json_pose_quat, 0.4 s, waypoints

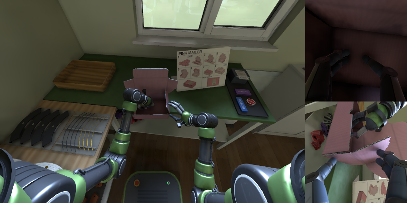R 514 -118 75, 68 70 -20, 17 11 98, 96, tips 0 -57 145, 12 56 146, -12 55 147. L 576 50 23, 34 6 -94, 5 -100 -5, 29, tips 0 23 145, 12 -23 147, -12 -23 147. Base. Head 0 52. Camera 105 -1 687, 61 0 -79, 0 -100 0
{"right": {"position": [0.514, -0.118, 0.075], "rotation": [0.225, 0.309, 0.711, 0.590], "gripper": 0.096, "thumb": [0.000, -0.057, 0.145], "index": [0.012, 0.056, 0.146], "middle": [-0.012, 0.055, 0.147]}, "left": {"position": [0.576, 0.050, 0.023], "rotation": [0.028, -0.984, -0.021, -0.173], "gripper": 0.029, "thumb": [0.000, 0.023, 0.145], "index": [0.012, -0.023, 0.147], "middle": [-0.012, -0.023, 0.147]}, "base": [0.000, 0.000, 0.000], "head": [0.001, 0.909]}

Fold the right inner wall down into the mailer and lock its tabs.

{"right": {"position": [0.527, -0.118, 0.075], "rotation": [0.225, 0.308, 0.713, 0.589], "gripper": 0.095, "index": [0.012, 0.054, 0.147]}, "left": {"position": [0.592, 0.051, 0.015], "rotation": [0.031, -0.985, -0.020, -0.171], "gripper": 0.033, "thumb": [0.000, 0.025, 0.147], "middle": [-0.012, -0.027, 0.149]}}
